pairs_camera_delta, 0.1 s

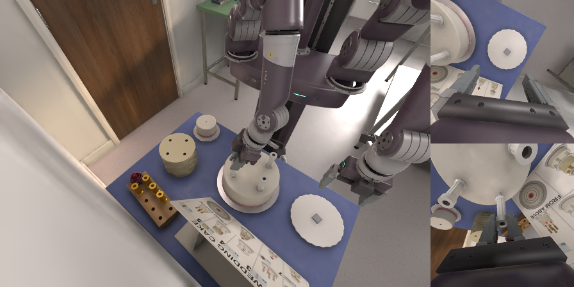R 65 64 652, -33 57 76, 1 80 -60, 24. L 354 134 548, 0 60 80, 88 38 -28, 94. Base. Camera 765, 0 -60 -80

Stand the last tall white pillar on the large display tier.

R: position x=+1 y=+11 z=+16 rotation rx=-0.1 ry=+0.0 rz=-0.1 grip=-5 | L: position x=+0 y=+0 z=+0 rotation rx=+0.0 ry=+0.0 rz=+0.0 | base forward=+0 left=+0 turn_left=+0.0
